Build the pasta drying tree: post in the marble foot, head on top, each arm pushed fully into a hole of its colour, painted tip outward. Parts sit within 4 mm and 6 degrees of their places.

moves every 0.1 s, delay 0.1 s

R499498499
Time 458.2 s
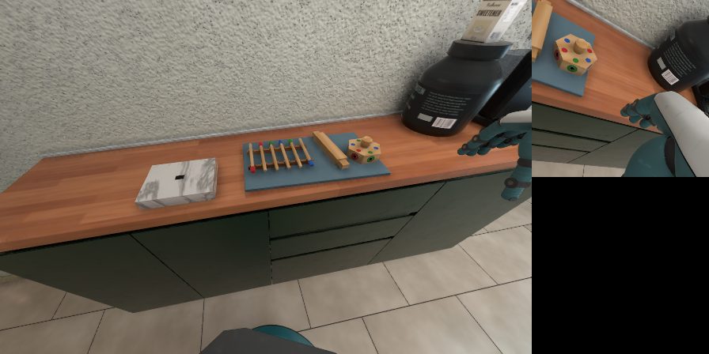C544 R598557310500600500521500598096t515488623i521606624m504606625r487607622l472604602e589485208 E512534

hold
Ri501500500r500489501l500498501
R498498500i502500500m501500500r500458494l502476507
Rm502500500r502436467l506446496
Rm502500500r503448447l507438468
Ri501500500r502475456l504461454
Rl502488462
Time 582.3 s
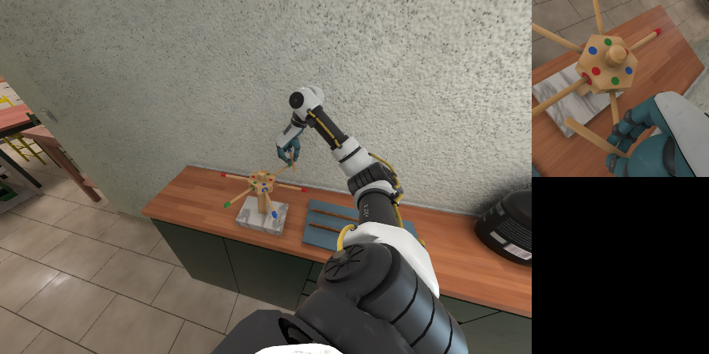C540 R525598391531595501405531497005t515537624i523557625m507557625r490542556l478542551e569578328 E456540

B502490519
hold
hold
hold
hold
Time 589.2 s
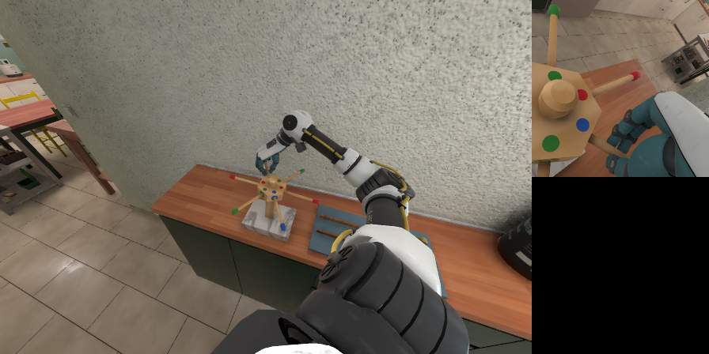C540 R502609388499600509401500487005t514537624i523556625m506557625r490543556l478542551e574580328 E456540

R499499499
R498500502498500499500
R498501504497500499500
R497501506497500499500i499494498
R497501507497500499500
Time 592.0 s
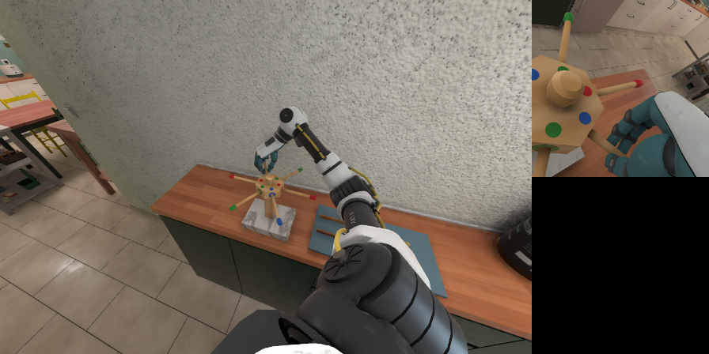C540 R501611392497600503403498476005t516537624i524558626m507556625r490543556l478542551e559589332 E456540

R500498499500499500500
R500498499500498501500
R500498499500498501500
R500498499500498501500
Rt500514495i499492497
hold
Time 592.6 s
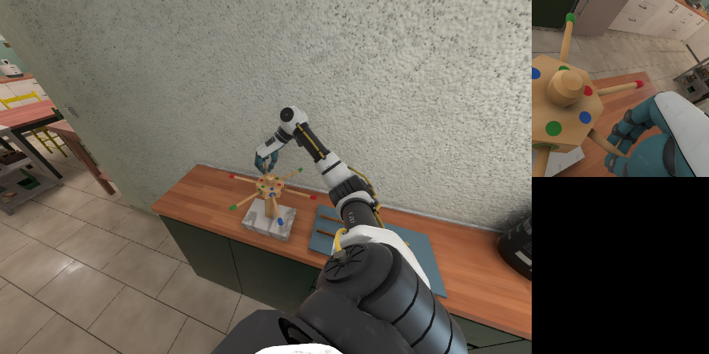C540 R501611392496600503404496474005t516537624i524558626m507556625r490543556l478542551e559589333 E456540

R500498498
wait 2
Rt500510497i499495498m499495498
Rt500502499i500499499m500499499
Rt500498500i500502500m500501500
Rt500496500i500503500m500503500
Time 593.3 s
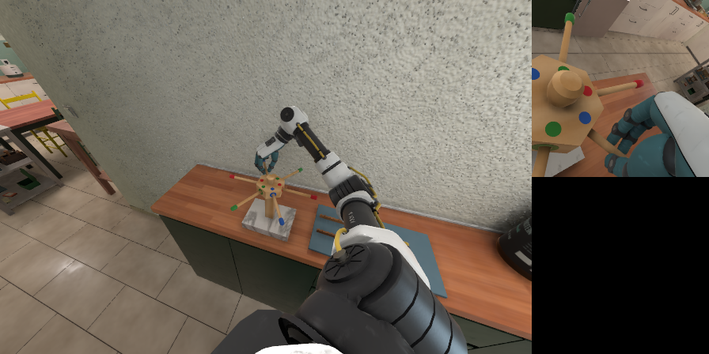C540 R501611392495600502404496473007t516536624i524558625m506557625r490543556l478542551e559589333 E456540

Rt500495500i500505500m500506500r500500501l500500501
Rt499495500m500506500r500498504l500498504
Rt499497500m500504500r500499504l500499503
Rr500498507l501498505
hold
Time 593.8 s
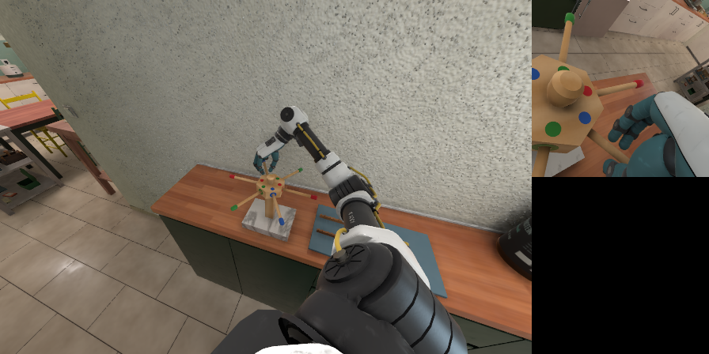C540 R501611392495600503404496473018t516530624i524564625m506563625r490541559l478540554e559589333 E456540

Ri499500500r500500504l500500503
Rr500500502l500500502
Rr500500502l500500502
Rl501499502
hold
R500494498
R500488498t500497500i500502500m500503500
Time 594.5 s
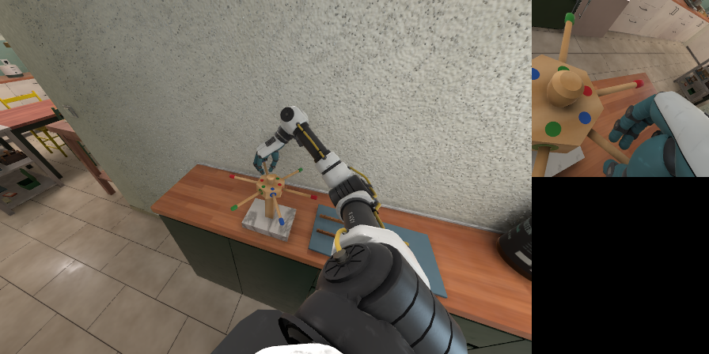C540 R501610392495600502404496473019t515530624i523564625m506563625r490540566l479539559e559588333 E456540

R500476497t500487500i500513500m500513500
R499466494m500513500
R495459482
R489458466
R487463459
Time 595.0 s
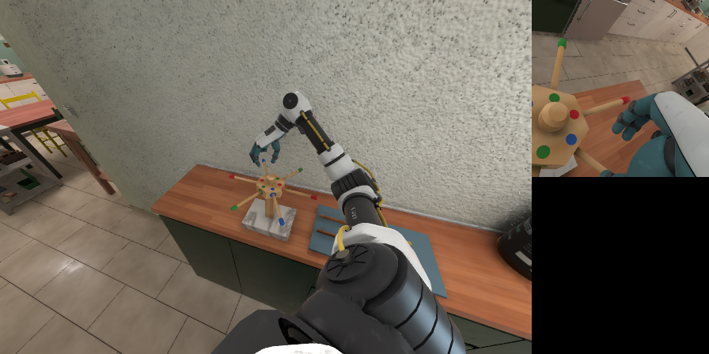C540 R500596387495600503404496473044t515518624i523576625m506576625r490540566l479539559e560584334 E456540

R487469461t500499500
R490477472
R493485482
R496492491
hold
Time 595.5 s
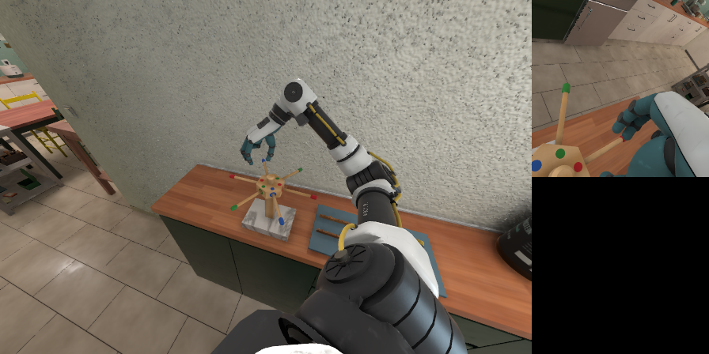C540 R495585373496600503404497473045t515517624i523577625m506577625r490540566l479539559e568577333 E456540

hold
hold
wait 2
R498498499
hold
hold
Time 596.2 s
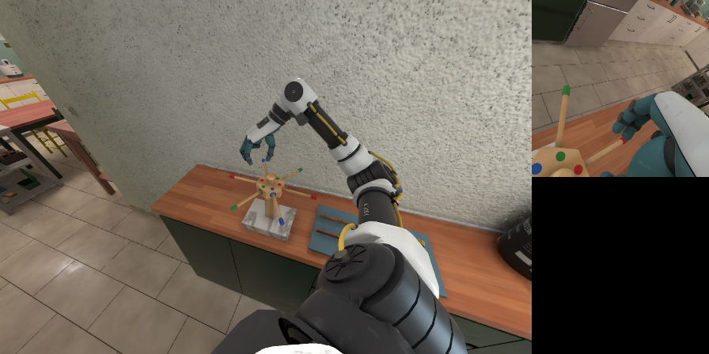C540 R495584373495600503404496473045t515517624i523577625m506577625r490540566l479539559e568577333 E456540

hold
hold
hold
hold
hold
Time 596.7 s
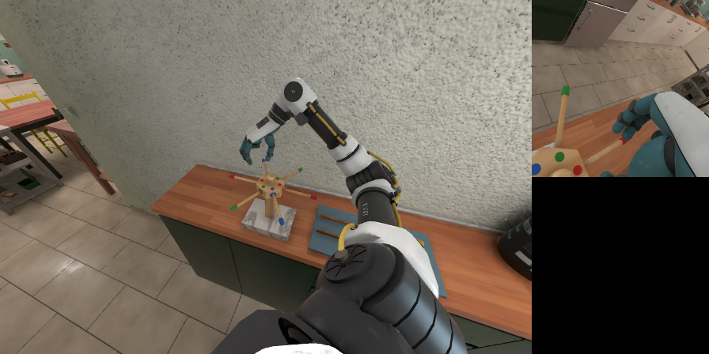C540 R495584373495600503404496473045t515517624i523577625m506577625r490540566l479539559e568577333 E456540

hold
hold
hold
hold
hold
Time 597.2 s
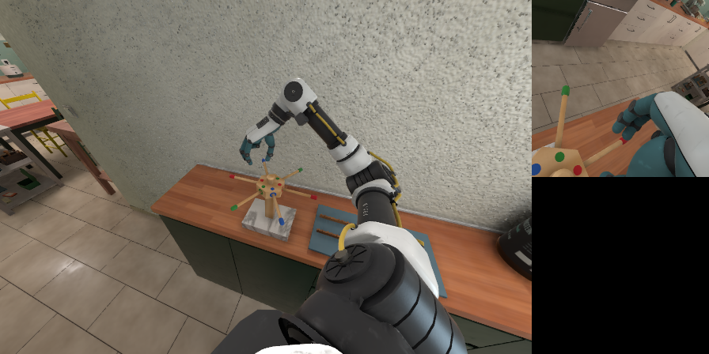C540 R495584373495600503404496473045t515517624i523577625m506577625r490540566l479539559e568577333 E456540

done
